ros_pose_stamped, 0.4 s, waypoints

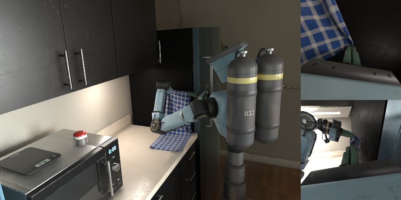R 405 105 1253, 79 60 14, 58 -80 18, 3. L 554 209 1274, 77 -54 -35, 61 48 63, 2. Camera -1141 861 1678, 93 -27 -26, -30 -95 -7
right_pose: {position: {x: 0.4051, y: 0.1052, z: 1.2525}, orientation: {x: -0.601, y: -0.264, z: -0.734, w: 0.176}}
right_gripper: {position: 0.0026}
left_pose: {position: {x: 0.5536, y: 0.2094, z: 1.2740}, orientation: {x: 0.511, y: 0.642, z: 0.037, w: 0.570}}
left_gripper: {position: 0.0023}

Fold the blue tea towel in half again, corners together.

right_pose: {position: {x: 0.4046, y: 0.1033, z: 1.2245}, orientation: {x: -0.605, y: -0.274, z: -0.731, w: 0.159}}
right_gripper: {position: 0.0002}
left_pose: {position: {x: 0.5537, y: 0.2094, z: 1.2340}, orientation: {x: 0.513, y: 0.645, z: 0.036, w: 0.565}}
left_gripper: {position: 0.0000}
